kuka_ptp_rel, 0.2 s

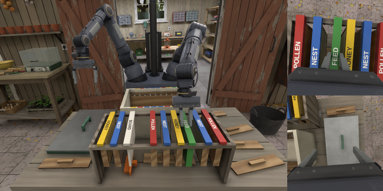R joints 15 4 -11 106 -13 48 -22, 406 -409 343, 26 0 -97, 0 -100 0, 110. L joints -9 58 1 63 -32 46 26, 686 119 230, 34 0 -94, -1 -100 0, 24. Torso joints 558. Base. Camera 1251 -23 639, -90 -6 -43, -4 100 -5

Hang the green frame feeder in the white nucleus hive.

L: PTP_REL {A1 -0.17, A2 -0.63, A3 0.15, A4 -0.14, A5 0.18, A6 0.79, A7 -0.23}
L: GRIP(0.0)
